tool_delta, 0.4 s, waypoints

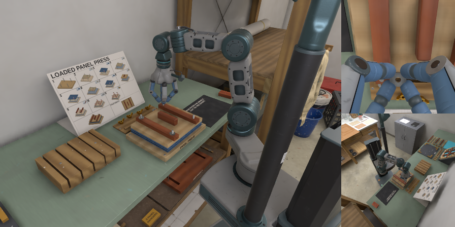R -22 525 943, 0 100 1, -99 0 -11, 17, tips 0 -18 156, 18 0 156, 0 18 156, -18 0 156. Base. Camera 666, 1 54 84, 100 -2 0

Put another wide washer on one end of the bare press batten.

R568400501501501500485t500507497i488500494m500488494r513500494 B500500500
